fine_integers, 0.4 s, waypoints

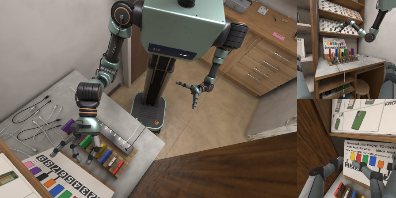R 650 -254 1297, 93 13 -35, 9 -99 -14, 61, tips 0 -16 146, 12 103 128, -12 21 147. L 166 168 1045, 56 -80 20, -81 -58 -5, 126, tips 0 96 132, 12 -103 128, -12 -103 128. Base. Camera 644 -96 1848, -44 4 -90, -15 98 12
64968,-25440,129705,-24556,82,-16807,6070,0,-1563,14555,1152,10330,12789,-1151,2105,14682,16593,16814,104532,14402,-7965,18063,12610,0,9613,13241,1151,-10330,12797,-1152,-10329,12798,0,0,0

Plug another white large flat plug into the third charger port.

64862,-25290,119876,-24557,68,-16828,6063,0,-1591,14532,1152,10334,12784,-1151,2097,14687,16528,16978,94604,14386,-7960,18074,12610,0,9604,13249,1152,-10338,12788,-1152,-10337,12788,0,0,0
